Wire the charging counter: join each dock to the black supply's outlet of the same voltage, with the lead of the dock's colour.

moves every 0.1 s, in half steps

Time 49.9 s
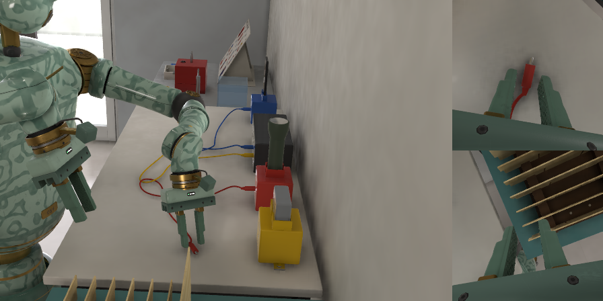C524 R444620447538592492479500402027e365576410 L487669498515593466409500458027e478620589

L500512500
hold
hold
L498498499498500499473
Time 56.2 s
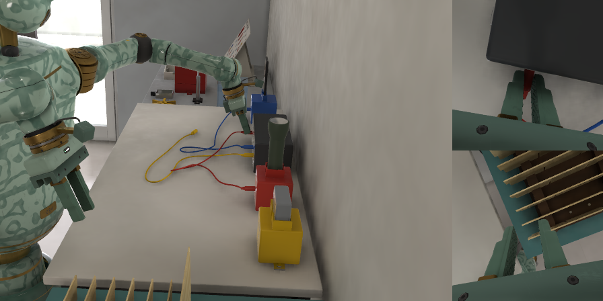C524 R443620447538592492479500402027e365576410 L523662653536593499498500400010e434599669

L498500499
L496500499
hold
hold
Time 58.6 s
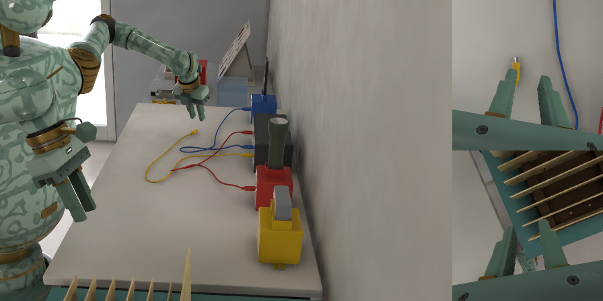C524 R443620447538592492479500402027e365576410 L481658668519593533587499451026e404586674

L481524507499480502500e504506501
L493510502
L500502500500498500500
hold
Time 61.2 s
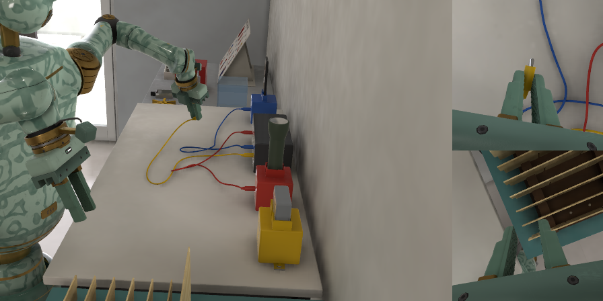C524 R443620447538592492479500402027e365576410 L482651652522592531581500442010e408587674

L527498374500524500500e589528490
L526500376500522500500e602540482
L525502376500522500500
L525500376500524500500
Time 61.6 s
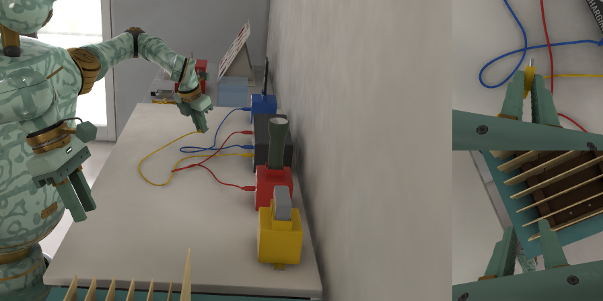C524 R443620447538592492479500402027e365576410 L488652624527592527570500428010e429595671

L525500376500524500500
L525502376498524499500
L527502374498524499500
L527500374500524500500e597536411
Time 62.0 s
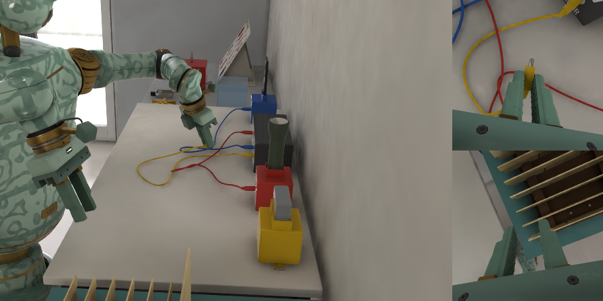C524 R444620447538592491479500402027e365576410 L493652596531593521556500417010e453608657

L525500374500522500500
L523500375498522499500e575510402
L523500375498524499500e565502401
L525500376498524499500e556494396
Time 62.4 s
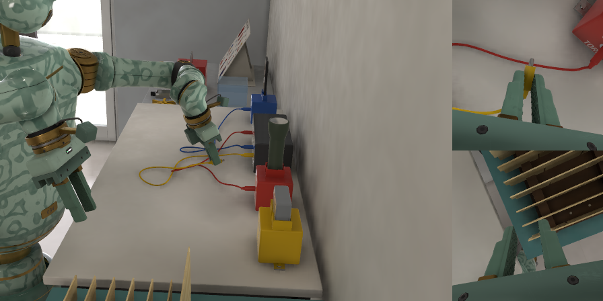C524 R443620447538592491479500402027e365576410 L499652569534593516541501409010e470611635

L525500374498524499500
L525500374498524499500
L525500376498524499500
L524500378498524499500
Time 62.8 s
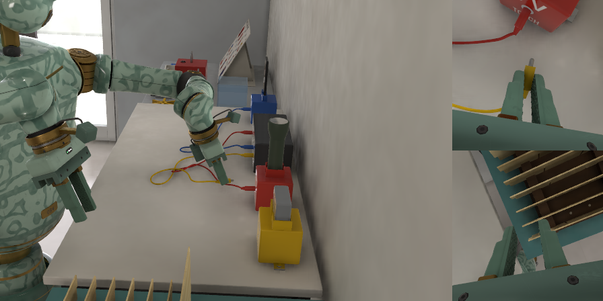C524 R444620447538592492479500402027e365576410 L504652541536593510524501403010e479611611

L523500379496524499500e505526397
L520502395496524499500e497530411
L518502416498524499500
L515500440498524499500
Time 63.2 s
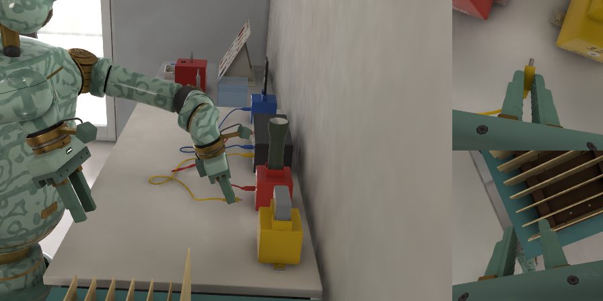C524 R444620447538592492479500402027e365576410 L509652520537593503507501400010e479616590

L509502459498522499500
L506502481499514497500
hold
hold
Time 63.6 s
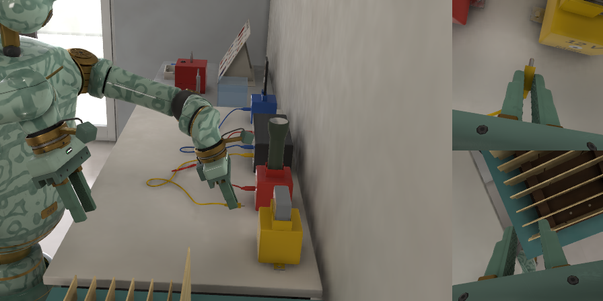C524 R444620447538592492479500402027e365576410 L510652516539592500498500400010e478618586

hold
hold
hold
L502512480
L506524456499500502500
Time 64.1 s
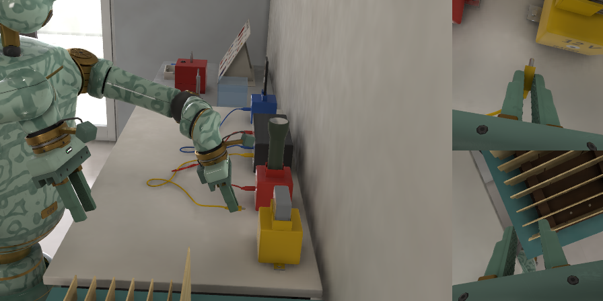C524 R443620447538592492479500402027e365576410 L510654513538592500498500400010e478618585

L506534441
L507536437
L514528450
L518516468
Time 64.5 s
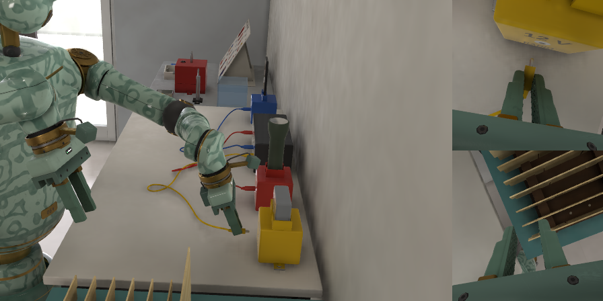C524 R443620447538592492479500402027e365576410 L513661501538593500498501400010e474620572

L519508485
L518502495
L517498499
L515498500
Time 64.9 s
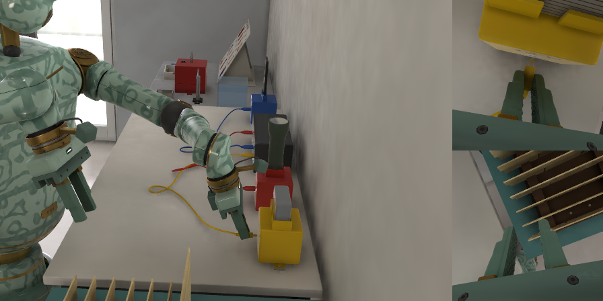C524 R444620447538592492479500402027e365576410 L517662500538593499498500400010e473620569

L513498500
L515498500
L521498500
L525500500
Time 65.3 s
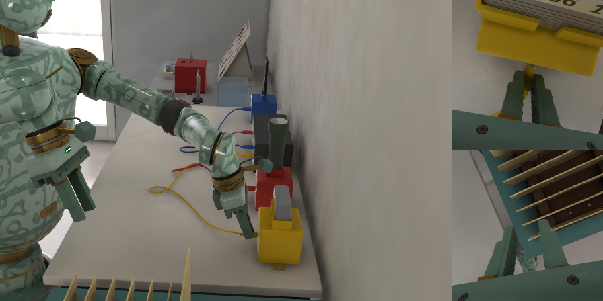C524 R443620447538592492479500402027e365576410 L519661500537593500498500400010e472619567

L525500500
L527502500
L530502499
hold
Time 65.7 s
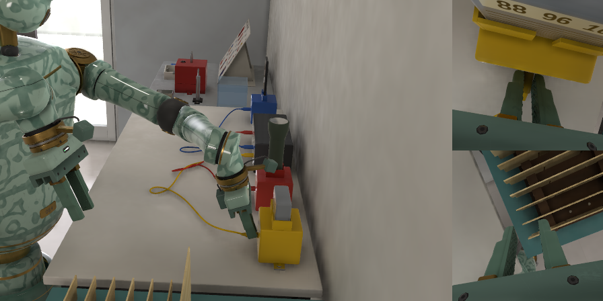C524 R443620447538592492479500402027e364576410 L520661500535593500498501400011e472618565

hold
hold
L508504501
L498504499
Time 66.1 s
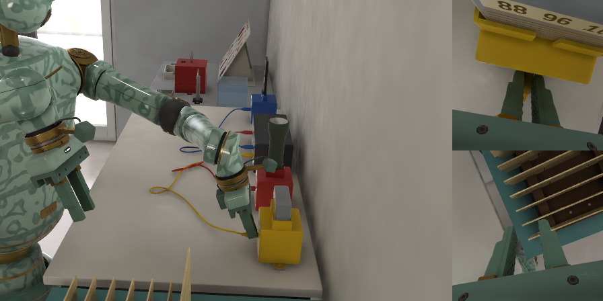C524 R443620447538592492479500402027e365576410 L520661500537593500498501400010e472618566

L496504499
hold
hold
hold
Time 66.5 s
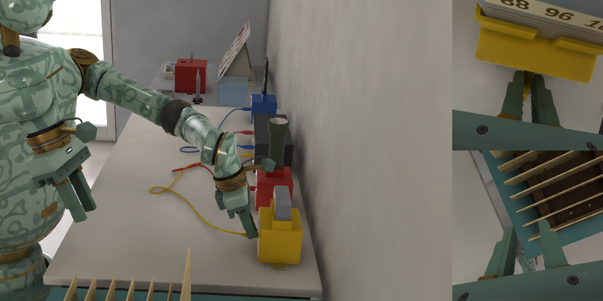C524 R444620447538592492479500402027e365576410 L520661500539592500498500400010e472619567

L498504499499500502516
hold
hold
L497498501
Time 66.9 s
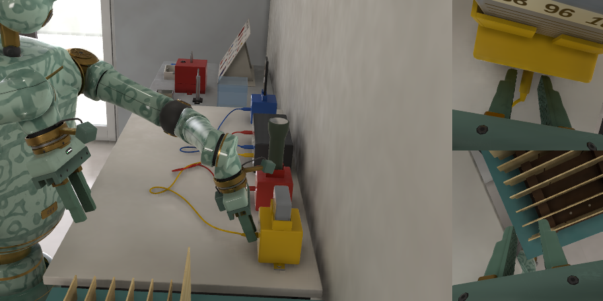C524 R443620447538592492479500402027e365576410 L520662500538593500498500400026e472619567

L497494501
L491476501
L483456501
L468438502
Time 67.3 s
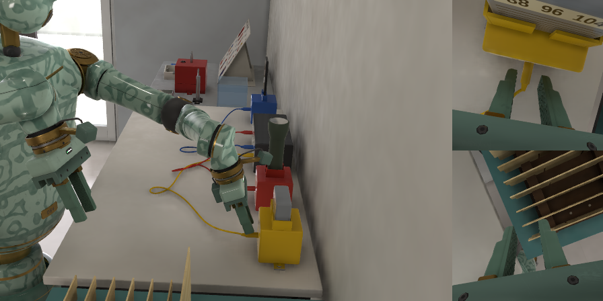C524 R444620447538592492479500402027e365576410 L517655500538593499498500400026e473617568

L453428502
L441432502
L432440502
L426446502
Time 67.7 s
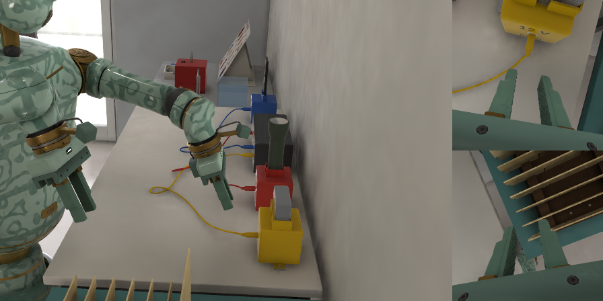C524 R444620447538592492479500402027e365576410 L504641500538592499498499400026e475611570

L424448503
L425452504502500501500
L430456503e505426506
L442466503
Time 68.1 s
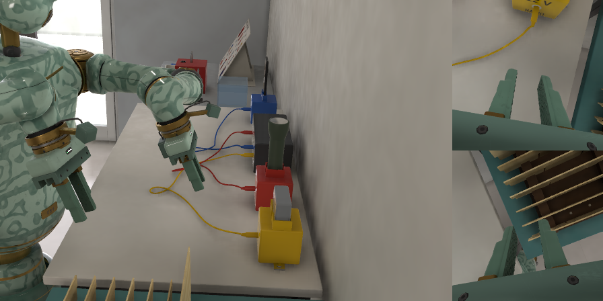C524 R443620447538592492479500402027e365576410 L489631501539592499498500400026e477599571

L460476502
L479488502
hold
hold
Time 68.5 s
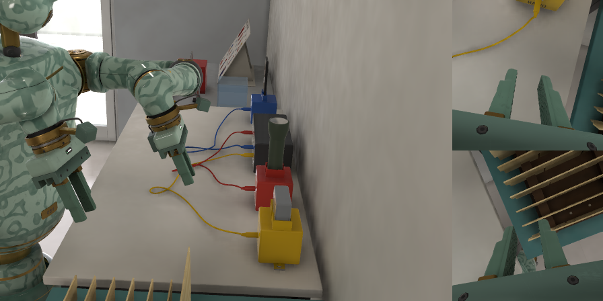C524 R444620447538592492479500402027e365576410 L485629501538593499499500400026e476593571

L500498500
L499498504
L497498522e507488525
L496500547e512480548
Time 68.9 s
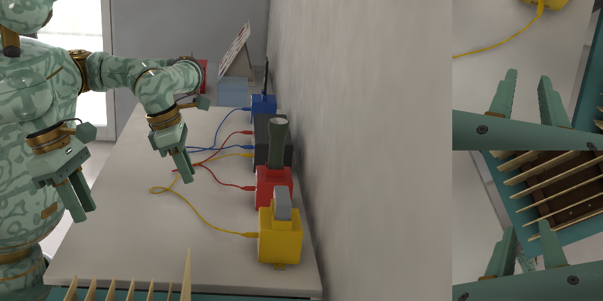C524 R444620447538592492479500402027e365576410 L485629504538593499498500400026e477592574

L495500576e516480574
L493500596500500500500e517486593
L492500606e512494602
L492500611e504496606
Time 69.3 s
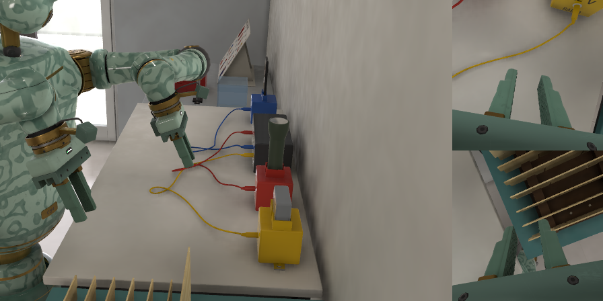C524 R444620447538592492479500402027e365576410 L484629525538592498498499400026e480589592

L492502613e497498610
L491502615e488504610
L491500615e480508611
L491502615
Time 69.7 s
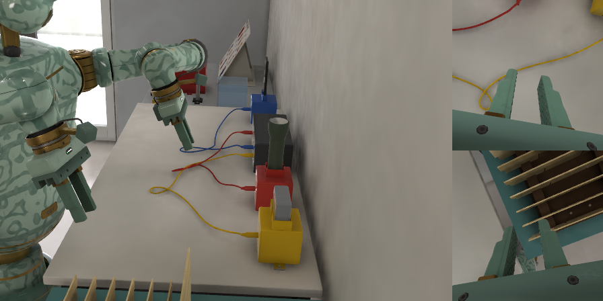C524 R444620447538592492479500402027e365576410 L482630549538592498498499400026e478591617

L492502613
L492502611
L493500601
L494500586
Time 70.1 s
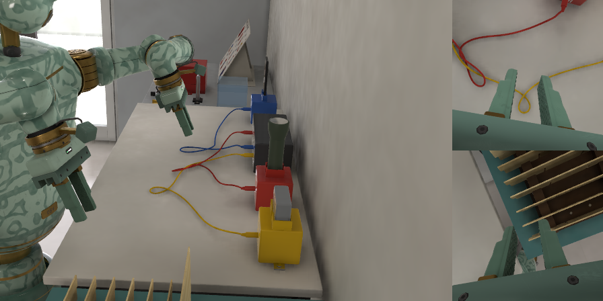C524 R444620447538592492479500402027e365576410 L480630572538593498498499400026e467593642

L496500566
L496500545
L499500523
L499500508
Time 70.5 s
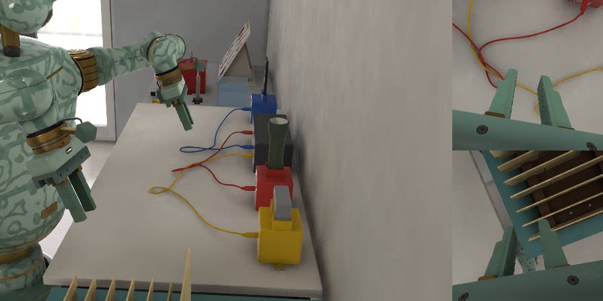C524 R443620447538592492479500402027e365576410 L480630580538593499498499400026e459595652

hold
hold
hold
hold
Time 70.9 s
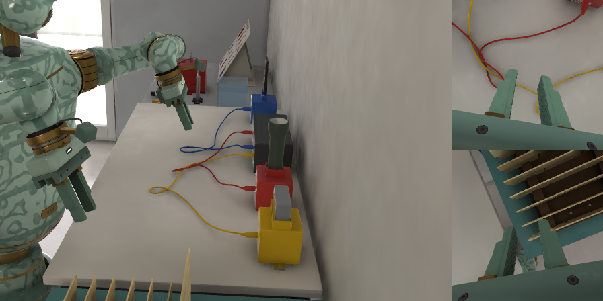C524 R443620447538592492479500402027e365576410 L480630580537593499498500400026e459595652

hold
hold
hold
hold
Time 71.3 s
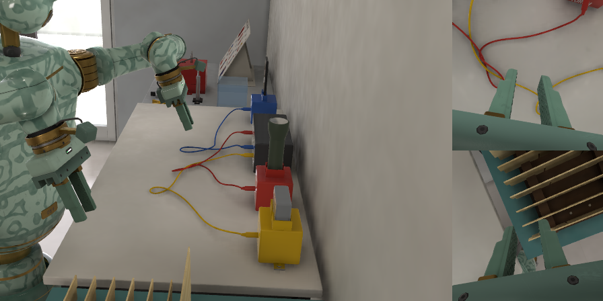C524 R444620447538592492479500402027e365576410 L480630580537593499498500400026e459595652

done
